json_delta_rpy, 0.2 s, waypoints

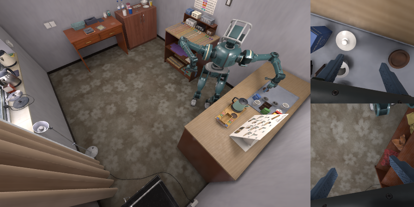R 325 -342 204, 0 0 -100, 0 100 0, 110. L 221 545 104, 1 0 -100, -84 54 -1, 76. Base. Camera 1501 -378 1298, -51 -18 -84, -30 95 -3

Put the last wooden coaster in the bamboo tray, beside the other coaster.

{"right": {"position": {"x": 0.1, "y": 0.0, "z": 0.7}}, "left": {"position": {"x": -41.1, "y": 28.8, "z": -18.0}, "rotation": {"roll": 0.0, "pitch": 0.0, "yaw": -2.0}}}
